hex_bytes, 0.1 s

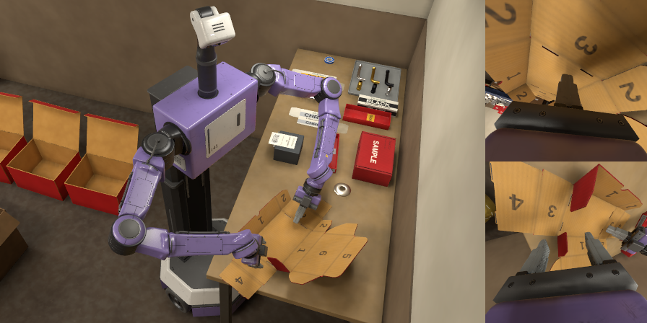R 87 1320 776, 31 88 36, 13 -41 90, 70. L 239 1401 977, -35 84 -43, 91 18 -38, 0. Base. Camera 1440, 2 74 67, 100 -2 0

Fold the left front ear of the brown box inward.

79189883F86E8C35D54149018047737D9810620FFF800800800
